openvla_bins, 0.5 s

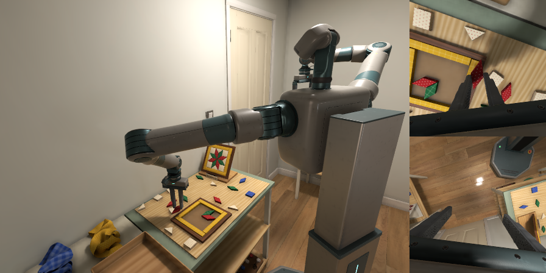R 643 -237 1305, 6 95 32, -92 18 -35, 128. L -144 374 1065, 5 95 32, -96 -4 26, 30. Base. Camera 763, -6 -95 -32

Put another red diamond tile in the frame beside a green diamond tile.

128 128 128 128 128 128 255 209 126 142 125 83 112 1 128 128 128
